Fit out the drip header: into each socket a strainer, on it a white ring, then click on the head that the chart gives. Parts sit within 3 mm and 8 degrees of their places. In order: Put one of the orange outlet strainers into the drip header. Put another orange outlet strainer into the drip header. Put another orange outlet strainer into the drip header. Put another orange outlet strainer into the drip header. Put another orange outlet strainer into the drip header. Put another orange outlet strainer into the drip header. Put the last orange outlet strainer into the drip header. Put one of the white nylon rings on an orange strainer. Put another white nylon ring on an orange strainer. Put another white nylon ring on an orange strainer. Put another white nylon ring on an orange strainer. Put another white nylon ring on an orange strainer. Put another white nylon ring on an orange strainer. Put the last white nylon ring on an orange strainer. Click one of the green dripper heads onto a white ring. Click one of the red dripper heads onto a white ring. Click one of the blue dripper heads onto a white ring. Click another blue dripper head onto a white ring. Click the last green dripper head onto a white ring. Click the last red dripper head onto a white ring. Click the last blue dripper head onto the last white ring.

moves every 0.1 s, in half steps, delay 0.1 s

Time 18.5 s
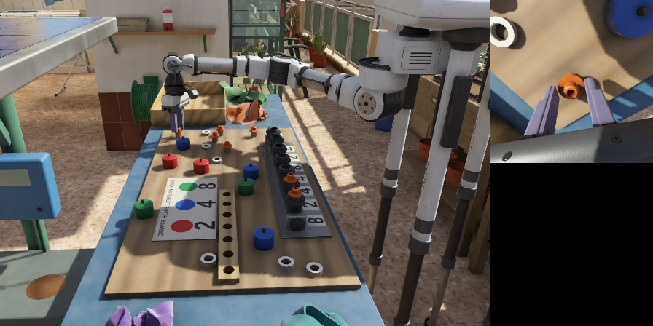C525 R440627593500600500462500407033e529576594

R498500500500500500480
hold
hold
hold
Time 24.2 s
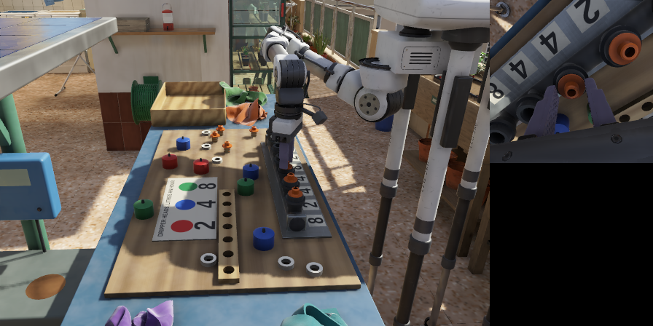C525 R524612492500600501462500407033e524552581

R458460567
R448480584
R447500589
R445512589
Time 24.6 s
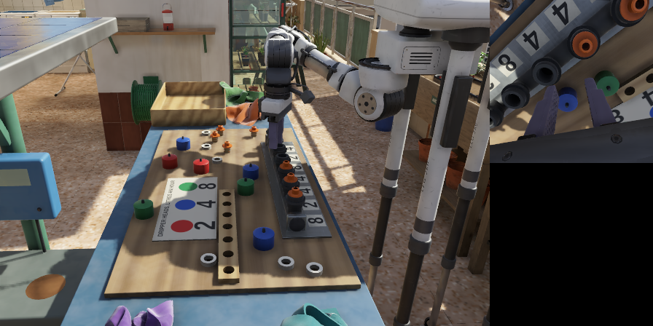C525 R517604504500600500462500407033e533554592

R445516591
R445516589
R447516589
R445516589
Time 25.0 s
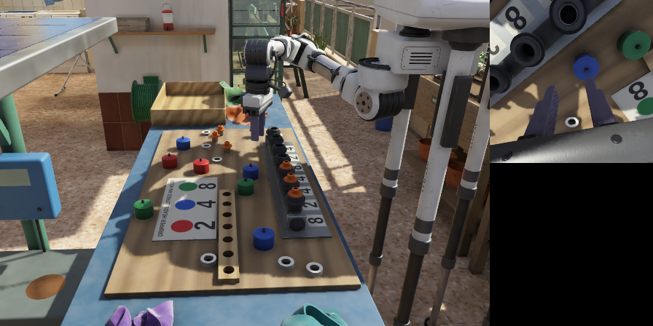C525 R506607523500600500462500407033e543562603

R445516591
R445518589
R447522589
R447530587
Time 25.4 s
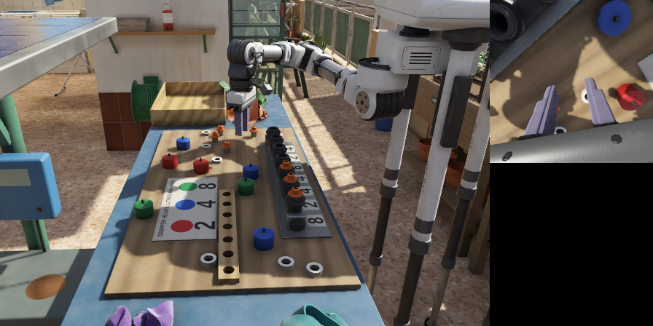C525 R495610541500600500462500407033e551568609

R450536580
R463544559
R479546537
R490530517
